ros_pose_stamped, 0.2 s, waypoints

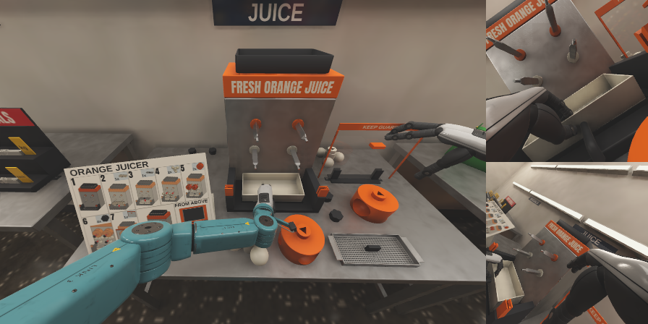R 503 -405 344, 45 35 -82, 64 51 57, 96, tips 15 -12 123, 21 106 124, 4 106 125. L 593 -91 64, 56 -17 -81, -83 -7 -56, 0, tips 15 -38 124, 24 -53 125, 6 -53 125. Base. Head 1 39. Camera 165 2 595, 77 1 -63, 2 -100 0
right_pose: {position: {x: 0.5026, y: -0.4048, z: 0.3445}, orientation: {x: 0.416, y: 0.858, z: 0.270, w: 0.133}}
right_gripper: {position: 0.0960}
right_thumb: {thumb_x: 0.0151, thumb_y: -0.0120, thumb_z: 0.1231}
right_index: {index_x: 0.0212, index_y: 0.1056, index_z: 0.1243}
right_middle: {middle_x: 0.0040, middle_y: 0.1063, middle_z: 0.1253}
left_pose: {position: {x: 0.5925, y: -0.0913, z: 0.0635}, orientation: {x: -0.680, y: 0.665, z: -0.273, w: 0.145}}
left_gripper: {position: 0.0000}
left_thumb: {thumb_x: 0.0153, thumb_y: -0.0378, thumb_z: 0.1240}
left_index: {index_x: 0.0237, index_y: -0.0530, index_z: 0.1248}
left_middle: {middle_x: 0.0064, middle_y: -0.0525, middle_z: 0.1245}
base: {forward: 0.0000, left: 0.0000, turn_left: 0.000}
head: {pan: 0.016, tilt: 0.687}

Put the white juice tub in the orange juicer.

right_pose: {position: {x: 0.5026, y: -0.4050, z: 0.3444}, orientation: {x: 0.416, y: 0.858, z: 0.270, w: 0.133}}
right_thumb: {thumb_x: 0.0150, thumb_y: -0.0120, thumb_z: 0.1231}
left_pose: {position: {x: 0.5951, y: -0.0928, z: 0.0611}, orientation: {x: -0.682, y: 0.672, z: -0.249, w: 0.145}}
left_thumb: {thumb_x: 0.0173, thumb_y: -0.0529, thumb_z: 0.1181}
left_index: {index_x: 0.0217, index_y: -0.0470, index_z: 0.1218}
left_middle: {middle_x: 0.0054, middle_y: -0.0465, middle_z: 0.1215}
base: {forward: 0.0000, left: 0.0001, turn_left: 0.000}
